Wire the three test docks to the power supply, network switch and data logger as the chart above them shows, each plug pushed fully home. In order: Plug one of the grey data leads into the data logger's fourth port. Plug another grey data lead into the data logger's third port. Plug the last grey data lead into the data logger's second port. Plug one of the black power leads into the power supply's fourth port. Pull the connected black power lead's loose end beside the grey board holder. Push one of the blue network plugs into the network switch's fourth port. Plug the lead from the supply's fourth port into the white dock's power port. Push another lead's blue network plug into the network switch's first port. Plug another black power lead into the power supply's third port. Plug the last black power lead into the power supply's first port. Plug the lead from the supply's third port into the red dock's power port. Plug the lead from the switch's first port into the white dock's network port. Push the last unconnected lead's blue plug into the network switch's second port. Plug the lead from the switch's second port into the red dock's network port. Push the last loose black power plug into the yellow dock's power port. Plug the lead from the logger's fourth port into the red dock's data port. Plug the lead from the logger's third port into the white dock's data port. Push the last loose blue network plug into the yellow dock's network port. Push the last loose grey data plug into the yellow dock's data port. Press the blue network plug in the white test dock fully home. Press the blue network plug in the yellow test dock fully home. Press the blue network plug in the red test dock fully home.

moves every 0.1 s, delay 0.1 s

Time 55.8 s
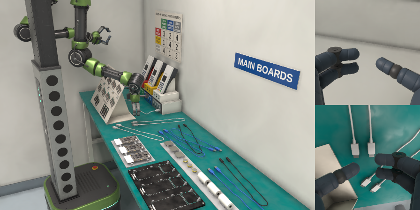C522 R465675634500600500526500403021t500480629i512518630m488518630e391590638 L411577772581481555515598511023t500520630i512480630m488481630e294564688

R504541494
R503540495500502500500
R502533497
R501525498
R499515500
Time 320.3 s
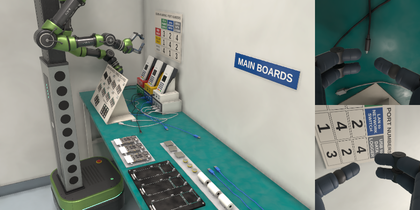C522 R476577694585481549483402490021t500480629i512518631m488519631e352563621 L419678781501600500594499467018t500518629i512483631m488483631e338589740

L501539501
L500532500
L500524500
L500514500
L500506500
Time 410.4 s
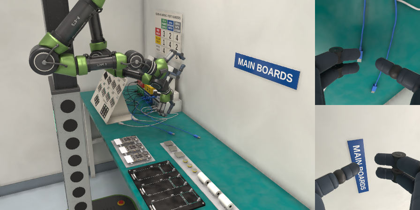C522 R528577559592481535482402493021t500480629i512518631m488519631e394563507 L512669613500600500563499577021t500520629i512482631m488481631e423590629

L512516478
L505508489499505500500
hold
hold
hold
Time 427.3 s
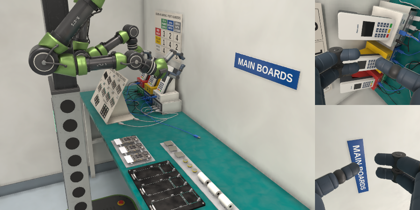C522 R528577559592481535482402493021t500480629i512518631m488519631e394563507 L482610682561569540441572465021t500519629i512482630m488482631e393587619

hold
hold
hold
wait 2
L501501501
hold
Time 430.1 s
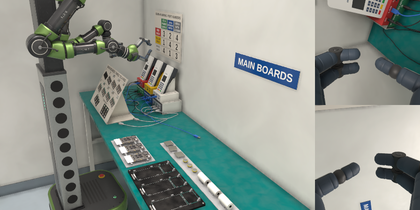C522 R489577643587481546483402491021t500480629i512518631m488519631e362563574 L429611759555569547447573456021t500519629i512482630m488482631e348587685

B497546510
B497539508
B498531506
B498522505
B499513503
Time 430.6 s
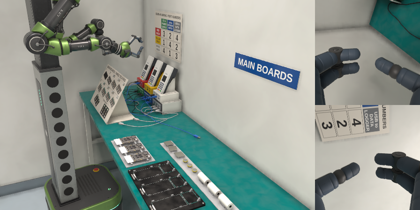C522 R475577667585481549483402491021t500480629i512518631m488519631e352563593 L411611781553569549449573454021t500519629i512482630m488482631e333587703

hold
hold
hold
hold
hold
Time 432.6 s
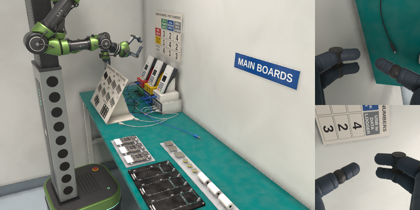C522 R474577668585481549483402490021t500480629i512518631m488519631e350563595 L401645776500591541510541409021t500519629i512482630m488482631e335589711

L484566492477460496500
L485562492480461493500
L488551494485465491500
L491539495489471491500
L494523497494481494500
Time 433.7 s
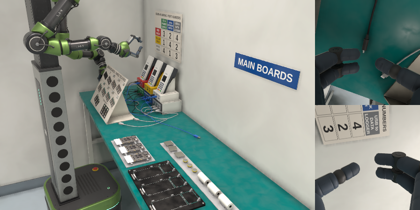C522 R474577668585481549483402490021t500480629i512518631m488519631e350563595 L394675771497600504571505429021t500519629i512482630m488482631e342590711

L496541505
L497540505
L499532502
L500524501
L500514500
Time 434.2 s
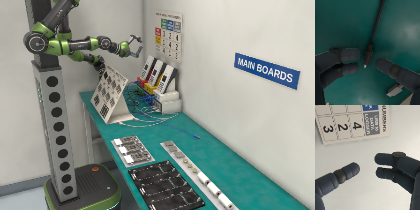C522 R474577668585481549483402490021t500480629i512518631m488519631e350563595 L393689773497600504570505429021t500519629i512482630m488482631e346591717

hold
hold
hold
hold
L499500500t500501501
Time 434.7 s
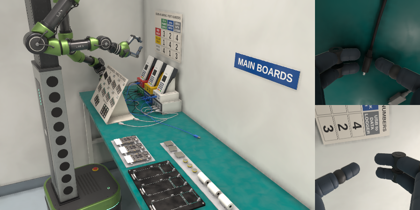C522 R474577668585481549483402490021t500480629i512518631m488519631e350563595 L393692773497600504570505429020t500519629i512482630m488482631e347591719

L499499499
L499500499
L499501499
L499502499
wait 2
Lt500496501i500504500m500504500
Lt500495500i500505500m500505500
L499501500500500500500m500505500
Lt500495500i500505500m500505500
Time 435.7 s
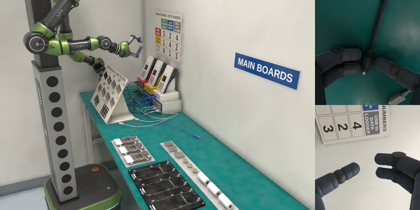C522 R474577668585481549483402490021t500480629i512518631m488519631e350563595 L393692773497600504571505429018t500518629i512483630m488483631e347591719

L499501500t500495500i500505500m500505500
Li500505500m500505500
Lt500501500i500505500m500500499
Lt500499500i500500499m500501499
Lt500497498i500501498m500503498
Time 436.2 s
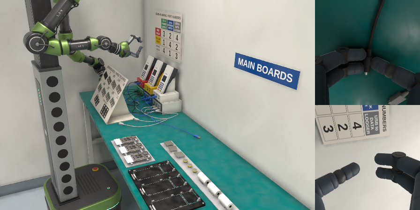C522 R474577668585481549483402490021t500480629i512518631m488519631e350563595 L393692773497600504571505429006t500513629i512490631m488489631e347591719

Lt500495498i500502498m500504498
hold
hold
hold
Lt500497499m500503499
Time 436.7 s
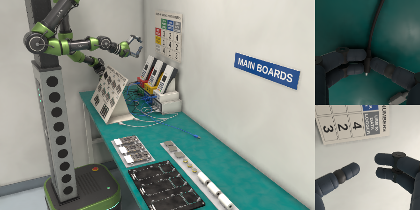C522 R474577668585481549483402490021t500480629i512518631m488519631e350563595 L393693773497600504570505429005t500512629i512490630m488489630e347591719

Lt500498499i500502499
L500499500
hold
L500498500
L500496500
L500493500
L500487500
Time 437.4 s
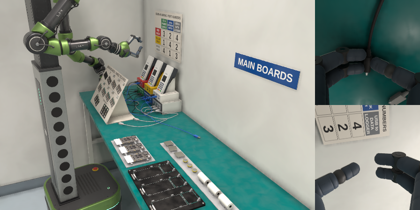C522 R474577668585481549483402490021t500480629i512518631m488519631e350563595 L393692773497600504570505429006t500512629i512490630m488489631e347591719

L500482500
L499477500
L500474500
L499474499
L500478499
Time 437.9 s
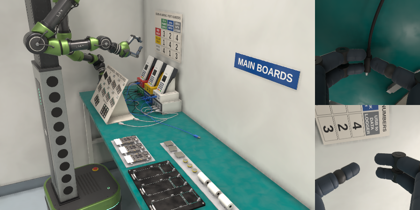C522 R474577668585481549483402490021t500480629i512518631m488519631e350563595 L393685773497600504570505429006t500512629i512490630m488489631e345590715

L500486500
L500493500
hold
hold
hold
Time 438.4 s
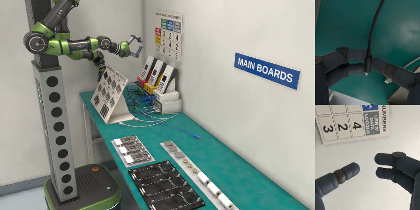C522 R474577668585481549483402490021t500480629i512518631m488519631e350563595 L393679773497600504571505429006t500512629i512490630m488489631e344590713

L511484499500511498500
L523468497500522497500
L537454496501535495500
L544453493503542494500t500497498
L549460491508546492500t500496498i500503499
L551470488512548490500
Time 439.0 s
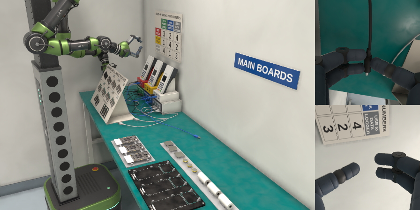C522 R474577668585481549483402490021t500480629i512518631m488519631e350563595 L403667772503600506544504410006t500512629i512490630m488489631e344590716

L551480487515548491500m500504498
L549487486516549492500t500496498i500504498
L544492484516549494500
L540495482515550495500
L534497479513550497500
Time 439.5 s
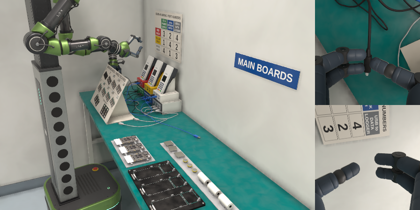C522 R474577668585481549483402490021t500480629i512518631m488519631e350563595 L422658768521596517484520403005t500512628i512490630m488489631e348591722

L530498476512550499500
L526499471511551500500
L522499466510551501500
L518499462509551501500
L515499460509551502500
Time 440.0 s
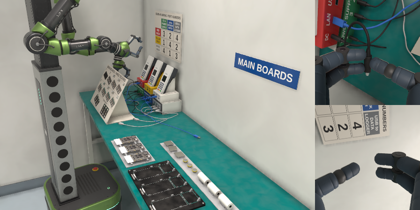C522 R474577668585481549483402490021t500480629i512518631m488519631e350563595 L437657757537592512422537450005t500512628i512490630m488490631e352591724

L513500459509552503500
L513501460509552504500
L514502463509551505500
L516503466510550507500t500497499m500503499
L518505470510548512500t500498499i500503498m500502499
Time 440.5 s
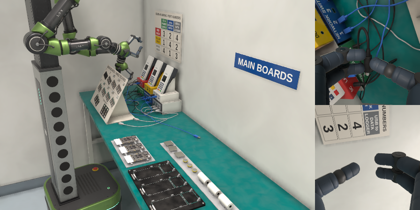C522 R474577668585481549483402490021t500480629i512518631m488519631e350563595 L444657740535594496409535522005t500512628i512490630m488490631e356591724

L519507473511546518500
L521509475512544522500
L524512478512542522500t500497499
L530517486509535516500m500503498
L536522495506527508500t500496498i500504498
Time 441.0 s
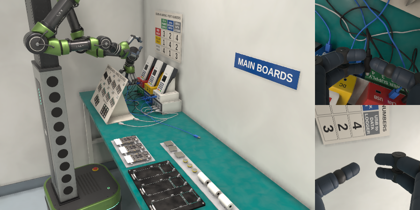C522 R474577668585481549483402490021t500480629i512518631m488519631e350563595 L452661729507600496439508579005t500512629i512490630m488489631e374587722

L537522506502517502500m500504498
L534518512501510499500
L523510512
L511504508500502499500
L502501503
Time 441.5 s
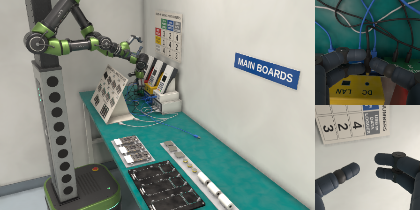C522 R475577668585481549483402490021t500480629i512518631m488519631e350563595 L466669730499600500462500592004t500511628i512490630m488490630e394580720

hold
hold
hold
hold
hold
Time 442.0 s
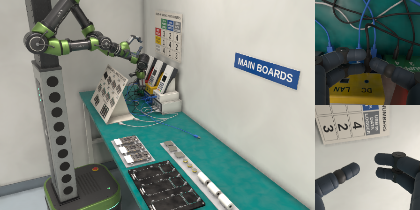C522 R475577668585481549483402490021t500480629i512518631m488519631e350563595 L467669731500600500462500593004t500511628i512490630m488490630e394579720

hold
L498499501
hold
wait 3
L504499501501502497500
L507499502502504495500
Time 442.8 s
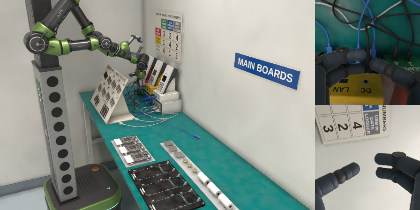C522 R475577668585481549483402490021t500480629i512518631m488519631e350563595 L466669731500600500462500593004t500511628i512490630m488490630e394579720

L506498502502504495500
hold
L500499501
hold
hold
hold
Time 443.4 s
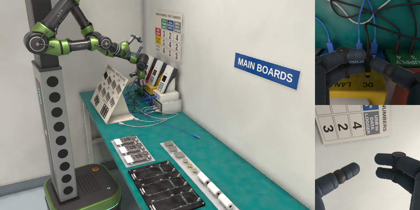C522 R475577668585481549483402490021t500480629i512518631m488519631e350563595 L469669732504600502466500594004t500511628i512490630m488490630e393580720

L499499501499501502500
L500499501498503505500
L502499502
L504499502
L504499502
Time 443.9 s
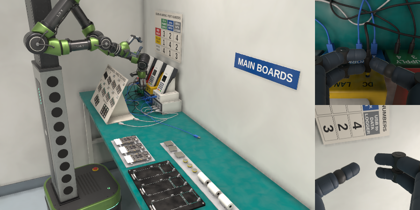C522 R475577668585481549483402490021t500480629i512518631m488519631e350563595 L469669732500600500468500595004t500511628i512490630m488490630e395579720

L503499502
L502499501
Lt500497499i500505497m500502499
hold
hold
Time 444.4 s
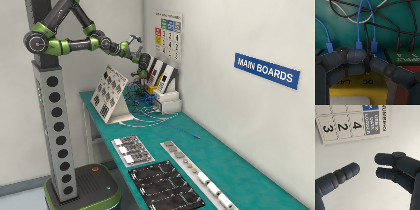C522 R474577668585481549483402490021t500480629i512518631m488519631e350563595 L470669733500600500468500595004t500511628i512490630m488490630e397578720

L503499502t500496498i500506496m500503498
L505498503t500491495i500509494m500507497
L506498503t500488492i500512492m500509495
L507498503
L508498504t500489494m500509495
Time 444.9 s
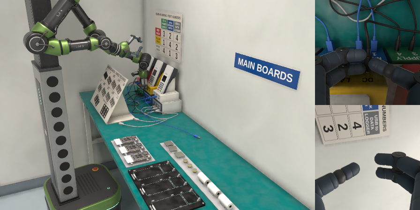C522 R474577668585481549483402490021t500480629i512518631m488519631e350563595 L471669733500600500468500595003t500510627i512490630m488490630e398577720

L510498504t500490495m500510495
L511498505
L511499505
hold
Lt500489493i500511494m500510494
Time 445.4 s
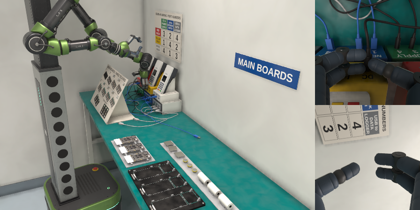C522 R474577668585480549483402490021t500480629i512518631m488519631e350563595 L472669734499600500469500595002t500510627i512490630m488490630e401575721

hold
hold
L505499502
L500499501
L498500500
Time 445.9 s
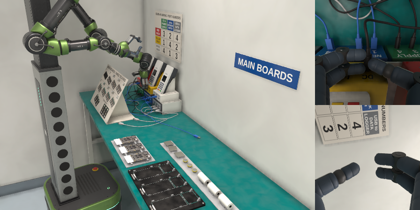C522 R474577668585480549483402490021t500480629i512518631m488519631e350563595 L472669734500600500469500595002t500509627i512489630m488490630e401575721

L497500500
hold
hold
hold
Lt500492495i500508496m500508496
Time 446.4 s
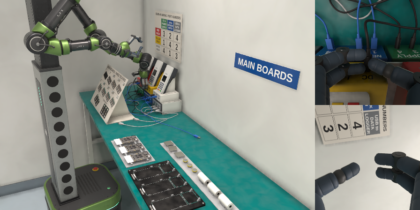C522 R475577668585481549483402490021t500480629i512518631m488519631e350563595 L472669734500600500468500595002t500509627i512490631m488490630e399577721

Lt500497499i500503499m500503499
Lt500501500i500499500m500499500
Lt500502500i500498500m500498500
Lt500504500i500496500m500496500
Lt500504500i500495500m500495500
